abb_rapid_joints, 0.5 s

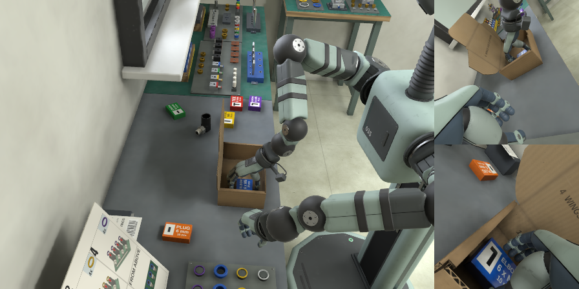R joints 115 1 52 111 64 22 29, 478 -44 26, 1 1 -100, 98 -20 0, 64, tips 12 1 104, 18 77 105, 3 77 105, -10 78 102. L joints 136 44 26 100 15 -36 -92, 504 216 128, -1 -1 -100, -33 94 -1, 24, tips 13 -21 104, 17 -58 105, 4 -58 105, -10 -58 102. Torso joints 654. Base. Camera 700 781 936, -12 -75 -66, -99 13 3
T_ROB_R: MoveAbsJ [114.7,0.8,51.8,110.8,64.1,22.4,29.4], vmax, fine, tool0;
T_ROB_R: g_MoveTo 63.8;
T_ROB_R: Set_thumb [12.4,1.0,104.4];
T_ROB_R: Set_index [17.9,77.5,105.5];
T_ROB_R: Set_middle [3.3,77.3,105.4];
T_ROB_R: Set_ring [-10.5,78.1,102.4];
T_ROB_L: MoveAbsJ [136.1,43.9,26.4,99.9,15.0,-35.8,-92.3], vmax, fine, tool0;
T_ROB_L: g_MoveTo 24.4;
T_ROB_L: Set_thumb [12.6,-20.6,104.1];
T_ROB_L: Set_index [17.4,-57.5,105.2];
T_ROB_L: Set_middle [3.8,-57.7,105.0];
T_ROB_L: Set_ring [-10.2,-58.2,102.5];
Set_torso [654.1];
Set_base [0.0,0.0,0.0];

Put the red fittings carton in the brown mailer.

T_ROB_R: MoveAbsJ [127.1,15.3,56.3,123.0,64.6,17.0,20.4], vmax, fine, tool0;
T_ROB_R: g_MoveTo 67.0;
T_ROB_R: Set_thumb [12.4,-0.7,104.4];
T_ROB_R: Set_index [17.9,79.0,105.5];
T_ROB_R: Set_middle [3.3,80.0,105.4];
T_ROB_R: Set_ring [-10.4,78.2,102.4];
T_ROB_L: MoveAbsJ [135.9,43.8,26.5,100.0,15.0,-35.7,-92.2], vmax, fine, tool0;
T_ROB_L: g_MoveTo 25.0;
T_ROB_L: Set_thumb [12.6,-20.4,104.2];
T_ROB_L: Set_index [17.4,-57.5,105.0];
T_ROB_L: Set_middle [3.8,-57.2,104.9];
Set_torso [654.9];
